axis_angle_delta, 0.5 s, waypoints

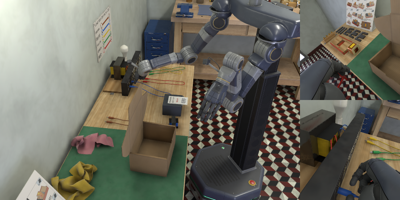R 531 -452 42, 36 -22 -91, -54 -84 0, 8, tips 14 30 105, 18 64 108, 7 44 66, -10 42 58, -22 41 53. L 448 302 305, 13 -17 -98, -78 -63 0, 96, tips 15 12 123, 21 -106 124, 4 -106 125, -13 -107 122, -28 -104 102. Base. Camera 1038 1193 1089, -29 -77 -57, -93 36 -1

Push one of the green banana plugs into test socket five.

right position: -8.4 -3.3 1.0; rotation: 0.01 0.01 1.00 12.0; gripper: 0.9; thumb: 0.2 -0.1 0.1; index: 0.0 0.0 0.0; middle: 0.0 0.0 0.8; ring: 0.0 -0.1 0.7; little: 0.0 -0.1 0.5
left position: -0.1 0.0 0.0; rotation: 0.38 -0.92 -0.13 0.1
base: 0.0 0.0 0.0
